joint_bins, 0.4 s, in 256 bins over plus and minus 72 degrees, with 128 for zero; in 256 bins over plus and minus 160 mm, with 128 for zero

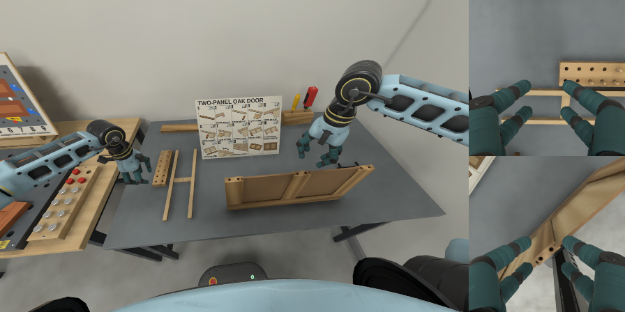R joints 109 72 -100 121 -80 94 4, 393 -277 301, 0 0 -100, -71 -71 0, 36, tips 19 -26 131, 19 26 131, -19 26 131, -19 -26 131. L joints 74 61 -86 96 -99 81 35, 479 313 148, 0 0 -100, 100 0 0, 36, tips 19 26 131, 19 -26 131, -19 -26 131, -19 26 131. Torso joints 773. Base. Camera 119 -7 668, 63 -7 -78, -10 -99 0

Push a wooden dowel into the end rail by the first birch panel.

129 130 129 131 128 129 129 81 128 128 128 128 128 128 128 128 128 128 128 128 128 130 128 132 128 128 129 83 128 128 128 128 128 128 128 128 128 128 128 128 128 190 126 128
